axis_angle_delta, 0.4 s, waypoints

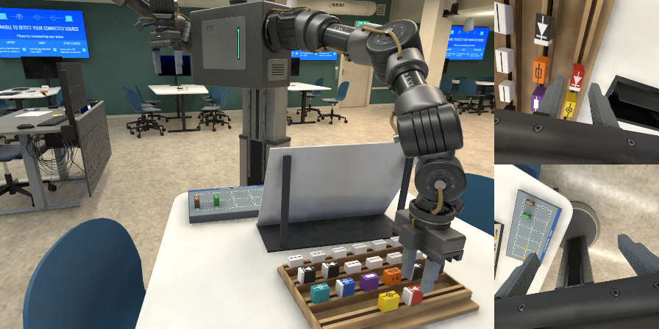R 300 -99 455, 0 0 -100, 0 -100 0, 110. L 368 746 90, 0 0 -100, 54 84 0, 36. Base. Camera 936 812 479, -71 -62 -32, -66 75 0

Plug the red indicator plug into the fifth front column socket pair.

right position: 0.0 0.0 0.0
left position: 0.0 0.0 -4.1
base: 0.0 0.0 0.0
